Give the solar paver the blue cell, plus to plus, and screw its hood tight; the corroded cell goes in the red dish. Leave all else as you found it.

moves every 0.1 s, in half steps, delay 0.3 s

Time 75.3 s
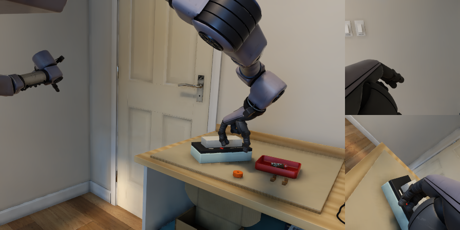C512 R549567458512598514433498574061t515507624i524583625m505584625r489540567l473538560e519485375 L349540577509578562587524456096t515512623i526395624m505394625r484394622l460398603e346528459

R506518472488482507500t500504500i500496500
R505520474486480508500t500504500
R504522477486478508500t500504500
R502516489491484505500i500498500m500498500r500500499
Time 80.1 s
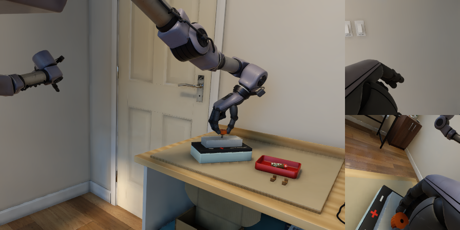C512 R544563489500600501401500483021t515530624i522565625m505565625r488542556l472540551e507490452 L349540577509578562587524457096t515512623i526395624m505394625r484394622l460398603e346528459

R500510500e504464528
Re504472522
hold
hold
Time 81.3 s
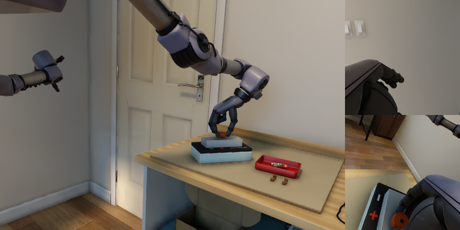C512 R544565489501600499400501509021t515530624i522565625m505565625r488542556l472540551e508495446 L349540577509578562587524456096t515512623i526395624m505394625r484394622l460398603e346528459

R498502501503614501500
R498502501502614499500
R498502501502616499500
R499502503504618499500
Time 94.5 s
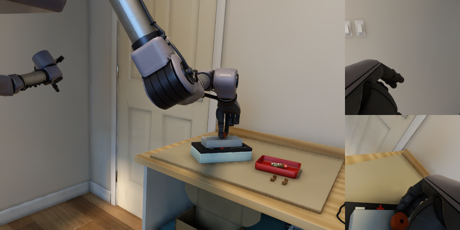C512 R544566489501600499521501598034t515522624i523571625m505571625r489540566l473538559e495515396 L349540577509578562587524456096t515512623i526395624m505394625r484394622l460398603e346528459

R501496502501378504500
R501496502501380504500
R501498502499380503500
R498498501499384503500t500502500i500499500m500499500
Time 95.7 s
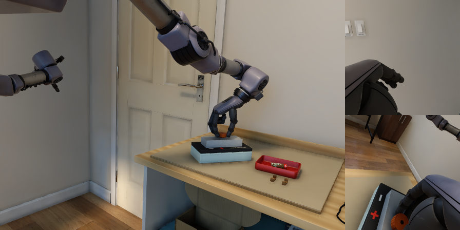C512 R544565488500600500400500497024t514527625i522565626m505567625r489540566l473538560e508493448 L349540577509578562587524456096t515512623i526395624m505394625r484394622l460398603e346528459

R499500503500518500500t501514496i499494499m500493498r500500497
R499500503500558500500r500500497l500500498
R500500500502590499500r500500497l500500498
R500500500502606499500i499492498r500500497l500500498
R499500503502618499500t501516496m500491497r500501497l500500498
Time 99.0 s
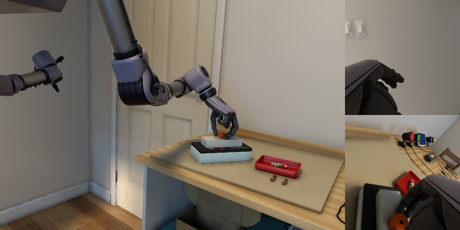C512 R544566489499600500597501478033t515522624i523570625m505571626r488542558l473539552e475523426 L349540577509578562587524456096t515512623i526395624m505394625r484394622l460398603e346528459

R498496501503378501500r500499503
R498496501503376501500
R500496500503378501500r500500501
R500498500503384503500
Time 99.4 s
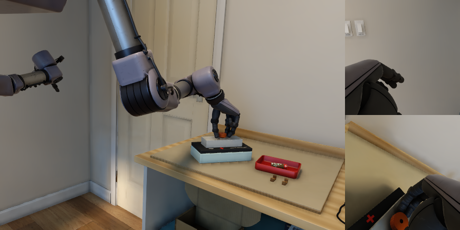C512 R544566489500600498579501561034t515522624i523571625m505571626r489540564l473538558e483522404 L349540577509578562587524456096t515512623i526395624m505394625r484394622l460398603e346528459

R500498500503386503500
R502496499503384503500
R503496501503382503500
R501496502503378501500
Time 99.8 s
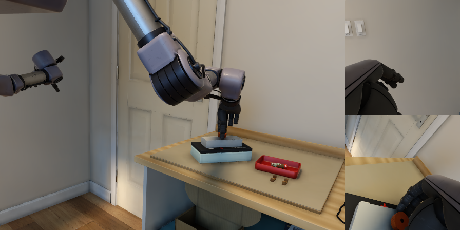C512 R544566488500600498504502600034t515523624i523571625m505572626r489540566l473538559e501512397 L349540577509578562587524456096t515512623i526395624m505394625r484394622l460398603e346528459

R499498503501378502500
R499498503499378503500
R498496505499394503500t500503500i500498500m500497500
R497494503498428501500t500506500i500495500m500493500
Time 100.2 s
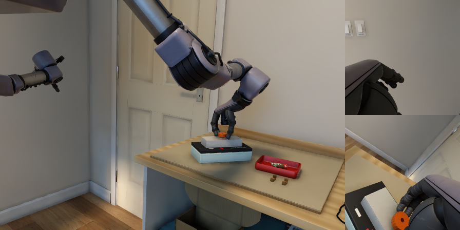C512 R544566488501600500428501570034t515523624i523571625m505571626r489540566l473538559e509506416 L349540577509578562587524457096t515512623i526395624m505394625r484394622l460398603e346528459

R497498499498474501500t500509500i499492500
R499502498499538498500t500505500i500496500m500494500
R501502497499584498500t500499500
R499502498500606500500t500505498i500497499m500496498r500500499
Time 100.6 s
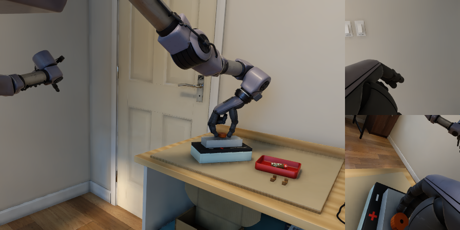C512 R544565489500600501400500504029t515525624i522569625m505569626r489540566l473538559e508495446 L349540577509578562587524457096t515512623i526395624m505394625r484394622l460398603e346528459

R500502500502618499500t502513496i500494498m500492496r500500497l500500498
R498500501502620499500t502519494i499491498m500490496
R498500501503622501500i499491498r500500497l500500497
R498500501504620500500r500500497
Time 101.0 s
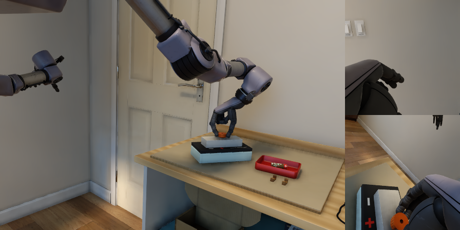C512 R544566488501600499413501550024t515527625i522566625m505565626r489540566l473538559e509503427 L349540577509578562587524456096t515512623i526395624m505394625r484394622l460398603e346528459

R498500501504616499500l500500498
R499500503502614499500r500500497l500500498
R501500502501614497500l500500498
R501500502501618497500r500501497l500501498
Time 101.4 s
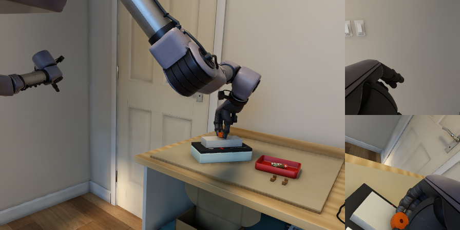C512 R544566488500600498482501598021t515529624i522566625m505565625r489540562l473538556e505509400 L349540577509578562587524456096t515512623i526395624m505394625r484394622l460398603e346528459

R501500502501622497500
R503500501501624497500t501517495r500501498l500501498
R503500501499622496500
R503500501497622497500m500492497r500501499l500501498
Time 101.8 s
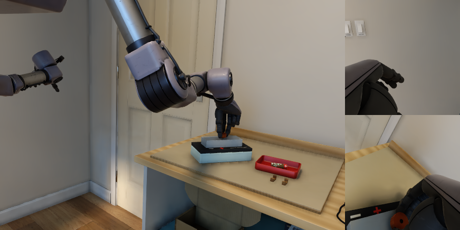C512 R544566489499600499561501579021t515529624i522566625m505564625r489540559l473538554e489519399 L349540577509578562587524456096t515512623i526395624m505394625r484394622l460398603e346528459

R503500501497622499500
R502498499497622499500
R502498499497624499500
R502500499497620499500
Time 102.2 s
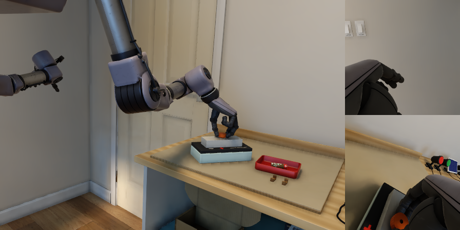C512 R544566489499600501600501501021t515528624i522565625m505564625r488542557l473539552e476524419 L349540577509578562587524457096t515512623i526395624m505394625r484394622l460398603e346528459

R502500499497620499500m500493497r500501499l500501500
R501498497498600501500t501508498i500497499m500496499
R501498497498562501500t501500500i500501500m500499500r500499500l500499500
R501498497498530501500t501499500m500500499r500499501l500499500
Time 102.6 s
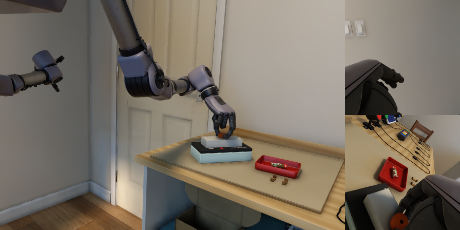C512 R544566489500600501564501423021t514528624i522565625m505564625r488542557l472540551e479516442 L349540577509578562587524457096t515512623i526395624m505394625r484394622l460398603e346528459

Ri500501500m500501500
R500500500500502500500t501500500i500501500
R500500500t500499500i500502500m500502500
Rt500496500i500505500m500506500r500500501l500500501
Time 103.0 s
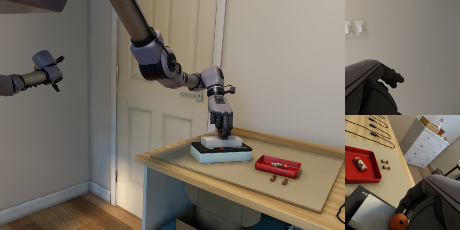C512 R544566489500600500519500402024t514526624i522566625m505565626r488542556l472539551e486506454 L349540577509578562587524456096t515512623i526395624m505394625r484394622l460398603e346528459

Rt501496500r500499505l500499504
R500500500500492500500t501498500r500499505l501498505
R500502500500452500500r500499506l500498505
R500502500501406502500r500499505l500499504
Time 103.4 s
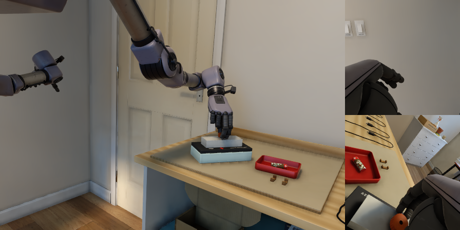C512 R544566489500600500518500402031t514523624i522569625m505569625r488542557l472539552e486506454 L349540577509578562587524456096t515512623i526395624m505394625r484394622l460398603e346528459

R497502499500384500500l500500503
R498500501500378500500
R498500501500376500500
R500500500502376499500l500500501
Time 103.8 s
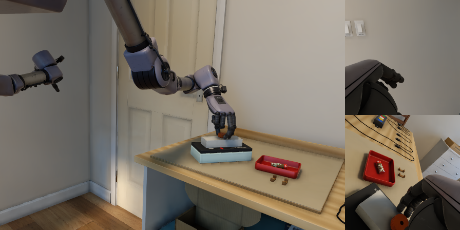C512 R545566489499600500559501419034t515522624i523571625m505571626r489540565l473537558e481513447 L349540577509578562587524456096t515512623i526395624m505394625r484394622l460398603e346528459

R500500500502378499500
R500498500502378499500
R498498501502376499500
R498498501503376501500
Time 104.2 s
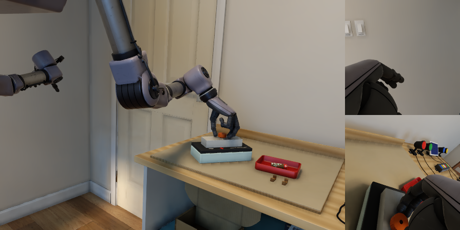C512 R544566489499600499600501495034t515522624i523571625m505571626r489540566l473537559e475523424 L349540577509578562587524456096t515512623i526395624m505394625r484394622l460398603e346528459

R498498501503376501500
R500498500503378501500
R500498500503382501500
R500498500503384503500
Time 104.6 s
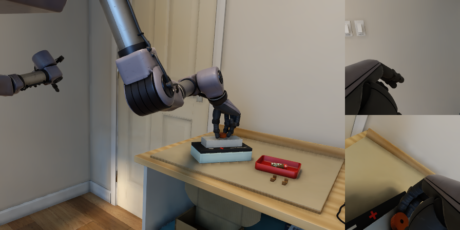C512 R544566489500600499566501575034t515522624i523571625m505571626r489540566l473537560e484522403 L349540577509578562587524456096t515512623i526395624m505394625r484394622l460398603e346528459

R502498499501388504500
R502496499501384504500
R500496500501382502500
R501496502501378502500
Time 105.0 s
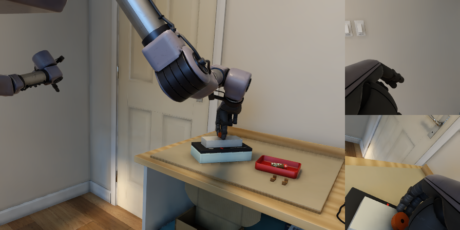C512 R544566488501600499487501599034t515522624i523571625m505571625r489540566l473537560e502511397 L349540577509578562587524456096t515512623i526395624m505394625r484394622l460398603e346528459

R501498502499380503500
R499498503499380503500t500501500m500499500
R495496504499404503500t500504500i500497500m500496500
R494494502497440503500t500508500i499493500m500492500
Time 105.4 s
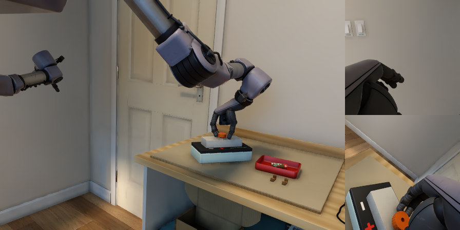C512 R545566488501600500417501555034t515522624i523571625m505571625r489540566l473537560e509505419 L349540577509578562587524457096t515512623i526395624m505394625r484394622l460398603e346528459

R497496497496468501500t500510500i499490500m500490500
Rt500510500i499489500m500494500
Rt500505498i500500499m500498498
Rt501512496i500498498m500495497r500500498l500500498
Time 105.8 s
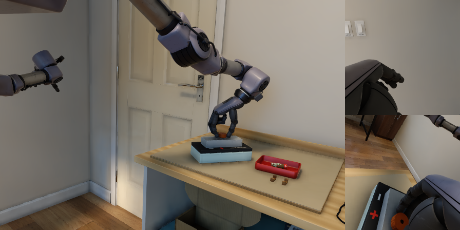C512 R544566488500600501400500499025t515527625i522567625m505566626r489540566l473537560e508494446 L349540577509578562587524457096t515512623i526395624m505394625r484394622l460398603e346528459

Rt502519493i500494497m500492496r500500497
R501500502500524500500t503528489i499488496m500487494l500500497
R501502502499564498500t504534485i499485495m500483492r500500497
R500500500501590497500i499484495r500500497l500500498
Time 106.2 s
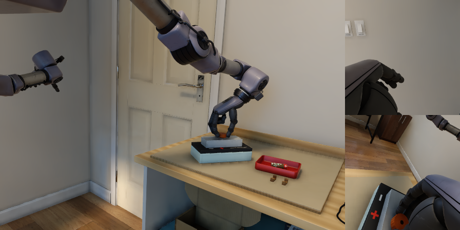C512 R544566488500600500400500497022t515528624i522565625m505565626r489540565l473537559e508493449 L349540577509578562587524456096t515512623i526395624m505394625r484394622l460398603e346528459

R500500500502606499500t503534485i499482494m500481491l500500498
R498500501503620501500r500501497l500500498
R498500501503622501500l500500498
R499500503502622499500
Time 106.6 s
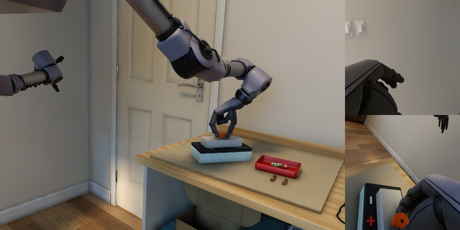C512 R544566488501600499410501544020t515530624i522565625m505565625r489540561l473537556e509501433 L349540577509578562587524456096t515512623i526395624m505394625r484394622l460398603e346528459

R501500502502618499500t505534485m500481492r500501498l500501498
R501500502504616499500
R503500503503616497500
R503500503501614497500r500501499l500501499
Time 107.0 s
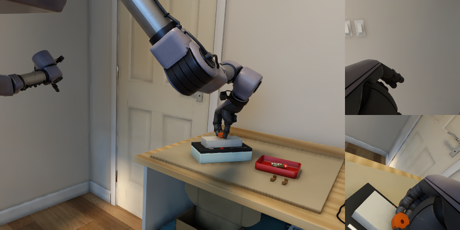C512 R544566488500600498476502597020t514530624i522564625m505565625r488541558l473537554e506508403 L349540577509578562587524456096t515512623i526395624m505394625r484394622l460398603e346528459

R503500503499618498500
R504500500499620496500
R504500500499622496500
R504500500497622497500t506535484i499484494l500501499
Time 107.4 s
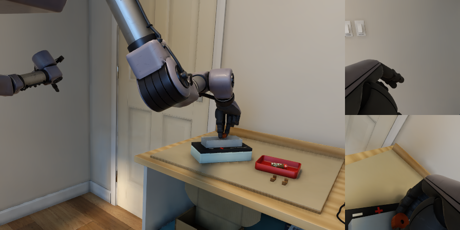C512 R544566489498600500556501583020t514530624i522564625m505565625r488542556l473539552e492517397 L349540577509578562587524456096t515512623i526395624m505394625r484394622l460398603e346528459

R504500499497626499500
R504498499497626499500
R504500499497622499500
R503500497496622500500
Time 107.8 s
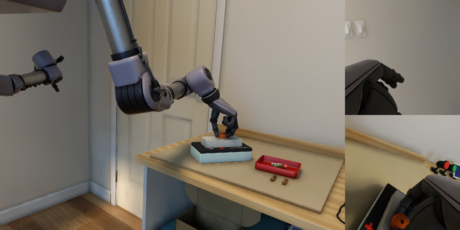C512 R544566489499600501600501509020t514530624i522564625m505565625r488543556l472540551e477524414 L349540577509578562587524457096t515512623i526395624m505394625r484394622l460398603e346528459

R501498497498622501500
R501498497498620501500t505531488i499487496m500485494
R501498497498590501500t502513496i500494498m500493497
R499498496498550501500t501500500i500501500m500499500
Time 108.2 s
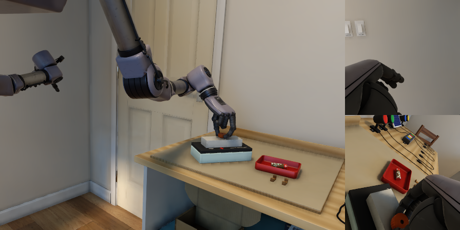C512 R544566489500600501569501428020t515529624i522564625m505565625r488543556l472540551e477519438 L349540577509578562587524457096t515512623i526395624m505394625r484394622l460398603e346528459

R499498496498486501500t502499500m500500499
R500500500500422500500t502500500i500501500m500501500
R500502500500388500500t501500500i500501500m500501500
R498500501500378500500t500499500i500502500m500502500
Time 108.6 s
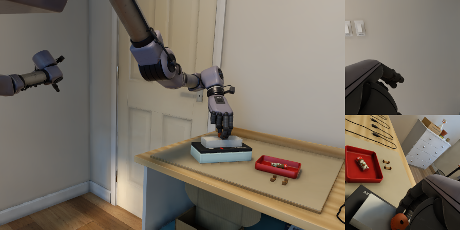C512 R545566489500600500523500403023t513527624i522565625m505565626r488543556l472540551e485507453 L349540577509578562587524456096t515512623i526395624m505394625r484394622l460398603e346528459

R497500499500378500500t499495499i501506500m500506500r500499502l500499502
R499500498502378499500t500494499r500499505l500499504
R500500500502376499500t500496500m500503500r500497506l501498505
R500500500502378499500t500500501r500498506l500498505
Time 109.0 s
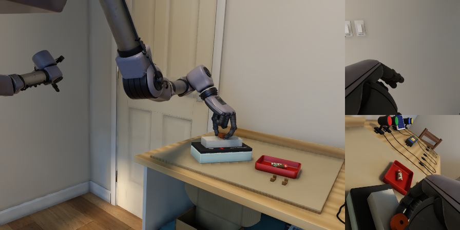C512 R544566489499600500586501449027t515525625i522567625m505567625r488543556l472540551e477519437 L349540577509578562587524456096t515512623i526395624m505394625r484394622l460398603e346528459

R498498501502376499500r500499505l500499504
R498498501503376501500l500500503
R500498500503378501500t500501500
R501498502503376501500r500500501l500500501
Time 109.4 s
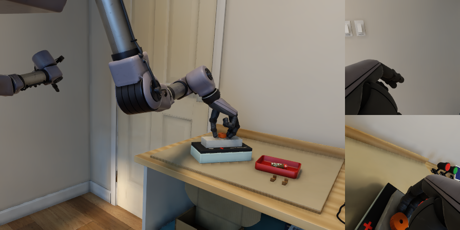C512 R544566489500600499594501535036t515521625i523572625m505572625r489540563l473537557e477524414 L349540577509578562587524456096t515512623i526395624m505394625r484394622l460398603e346528459

R500498500503380503500
R500496500503386503500t500502500i500501501
R500496500503410503500t500505500i500498501m500496500
R499496503503442503500t500509499i499494500m500493500
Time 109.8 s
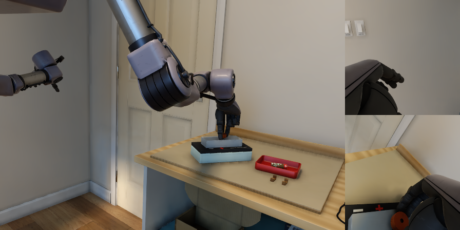C512 R544566488501600498532501595034t515522625i523572625m505571625r489540566l473538559e493517397 L349540577509578562587524456096t515512623i526395624m505394625r484394622l460398603e346528459

R499498503501494502500t500510500i499491500m500490500
R500500500500548500500t500501500i499489500m500490500
R498500501500574500500t500502499i500499499m500499499
R498502501502572499500t503517494i500494497m500494496r500500498l500500499
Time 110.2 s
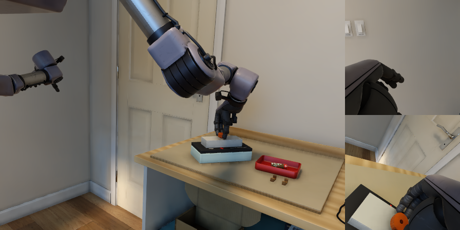C512 R544566489500600500478500597025t515527625i522568625m505566625r489540566l473538559e505509400 L349540577509578562587524456096t515512623i526395624m505394625r484394622l460398603e346528459

R502502499502568499500t505532488i499490496m500487493r500500497l500500497
R501500502500566500500t506537484i499485495m500482492
R501498502500564500500i499484495r500500497
R503498501499564498500m500482492r500500497l500500498
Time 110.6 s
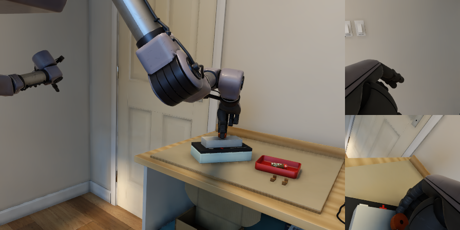C512 R544566489500600500525500597021t513528624i522565625m505565625r489540565l473538559e498513396 L349540577509578562587524456096t515512623i526395624m505394625r484394622l460398603e346528459

R503498501499554498500t510535485l500500498
R502500499500486500500r500500497l500500498
Rt512535484m500481491l500501498
hold
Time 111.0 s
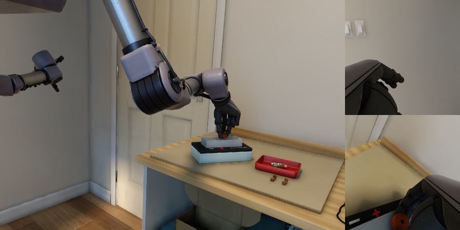C512 R543566489499600500565500576020t510530624i522564625m505565625r489540561l473538555e488519399 L349540577509578562587524457096t515512623i526395624m505394625r484394622l460398603e346528459

Ri499484494m500483492r500501498l500501498
hold
R500500500500506500500
R501498502500518500500t509535484r500501499l500501499
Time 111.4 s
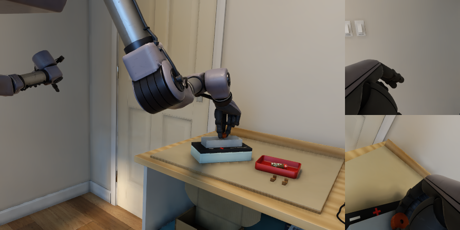C512 R544566489499600500556500583020t513530624i522564625m505564625r489540559l473538553e490519398 L349540577509578562587524456096t515512623i526395624m505394625r484394622l460398603e346528459

R501498502499534498500
R501498502499556498500
R503498501500564500500r500501499l500501499
R503498501500552500500
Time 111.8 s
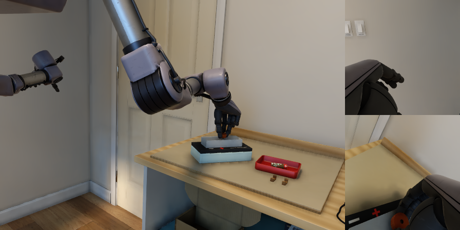C512 R544566489499600500563500578020t513530624i522564625m505564625r488541557l472539552e489519398 L349540577509578562587524456096t515512623i526395624m505394625r484394622l460398603e346528459

R503498501499534498500
R502500499500498500500t513535484m500481491
hold
hold
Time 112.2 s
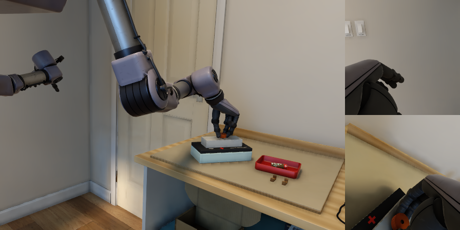C512 R544566489499600501587500549020t510530624i522564625m505565625r488543556l472540551e481523406 L349540577509578562587524457096t515512623i526395624m505394625r484394622l460398603e346528459

hold
hold
R502498499t512533486i499486495m500483492
R502496499t506515496i499494498m500492497
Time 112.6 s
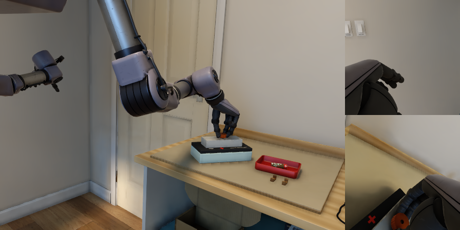C512 R544566489499600501585500553020t512530624i522564625m505565625r488543556l472540551e481523405 L349540577509578562587524456096t515512623i526395624m505394625r484394622l460398603e346528459

Rt500499500i500500501m500499500
Ri500501500m500501500
hold
R500496500
R498484501501502497500t500501500i500500499m500501500
R496470500503500492500t500499500i500502500m500502500
